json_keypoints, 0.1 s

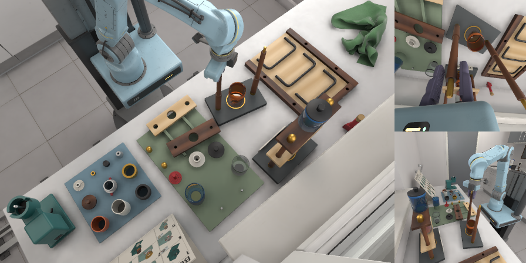R 479 186 276, 0 0 -100, -43 90 0, 28. Base. Camera 852 -145 1055, -31 18 -93, 61 79 -5
{"arm": {"points": [479.0, 185.3, 396.1, 489.5, 164.1, 276.1, 468.8, 207.3, 276.2]}, "base": [0.0, 0.0, 0.000]}

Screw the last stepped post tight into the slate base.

{"arm": {"points": [475.1, 181.5, 396.1, 493.9, 166.6, 276.1, 456.2, 197.2, 276.2]}}
